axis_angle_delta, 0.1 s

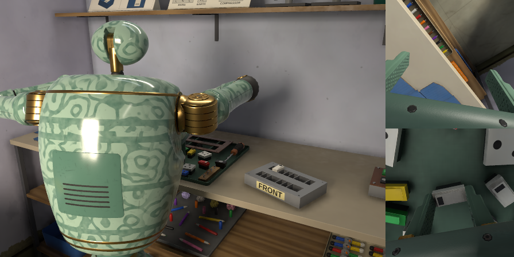R 474 -103 38, 0 0 -100, -100 6 0, 43. L 438 351 126, -1 0 -100, -37 93 0, 110. Base. Camera -815 -396 595, 93 18 -31, 18 -98 -2

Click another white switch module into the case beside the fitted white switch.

right position: 0.0 0.0 0.6; rotation: 0.36 -0.93 -0.06 0.1; gripper: 3.4
base: 0.0 0.0 0.0
